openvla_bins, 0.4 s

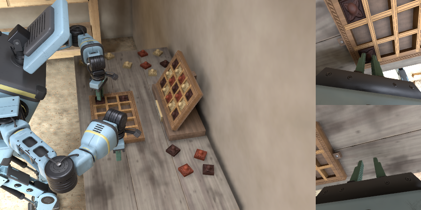R -169 212 1510, -3 76 65, 22 64 -74, 30. L -298 -44 1832, -3 75 66, -30 62 -73, 18. Base. Camera 1238, 3 -75 -66

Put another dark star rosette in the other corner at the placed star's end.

128 128 128 128 128 128 70 128 138 136 128 128 128 0 128 128 128
